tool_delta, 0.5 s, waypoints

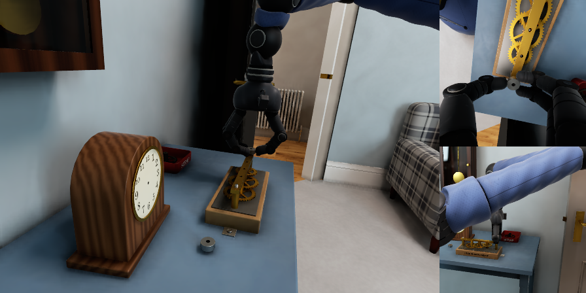R 93 217 613, 0 100 0, -100 0 3, 14, tips 0 -21 159, 15 15 160, -15 17 160. Base. Camera 299, 2 32 95, 100 -7 0

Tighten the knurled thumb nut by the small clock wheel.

R498501500500500391509t500497500i500505500m500505500 B500500500
